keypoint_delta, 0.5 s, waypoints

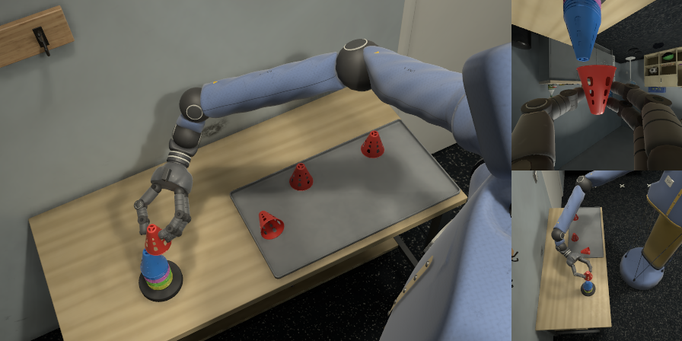R -358 1324 809, -30 34 -89, 94 -7 -34, 39, tips 0 -31 176, 15 32 178, -15 27 177. Base. Camera 1570, -6 80 59, 100 8 0

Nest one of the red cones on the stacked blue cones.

R475513487509492494480493502t500508498i500492498m500495499 B500500500
